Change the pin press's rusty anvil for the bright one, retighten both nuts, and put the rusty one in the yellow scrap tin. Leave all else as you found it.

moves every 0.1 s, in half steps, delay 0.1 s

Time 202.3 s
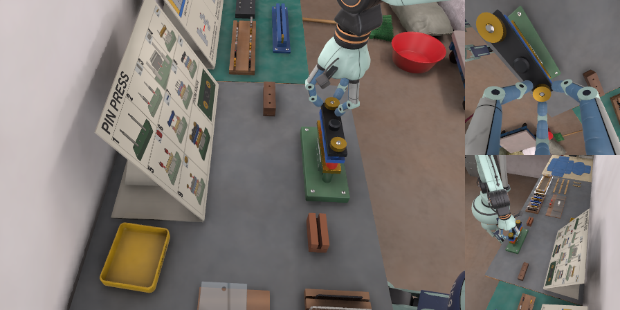C551 R554636397500600500442499581036t500473647i523513646m477513646e600537333

R500500500501392498500
R500500500501390498500
R500500500500388500500
R498500499500390500500
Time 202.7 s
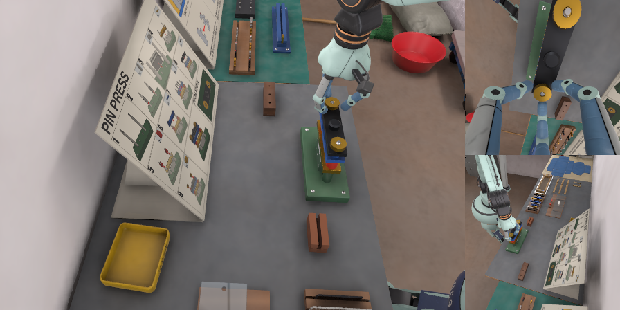C551 R554636397500600501401500512037t500473647i523513646m477513646e600537333

R500500500501390498500
R500500500501392498500
R500500500501390498500
R500500500500390500500
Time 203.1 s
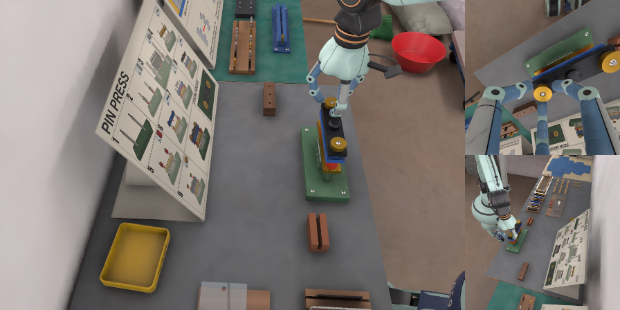C551 R554636397500600500424500435037t500473647i523513646m477513646e600537333

R500500500500390500500
R500500500503392499500
R500500500503390499500
R500500500500398500500t500505500i496498500m504498500
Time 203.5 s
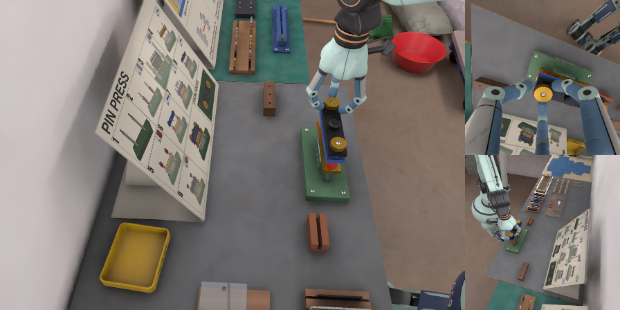C551 R554636397500600501498501400037t500473647i523513646m477513646e600537333

R500500500500434500500
R500500500500474500500t500505500i496498500m504498500
R500500500500492500500t500505500i496498500m504498500
Rt500501500i499499500m501500500
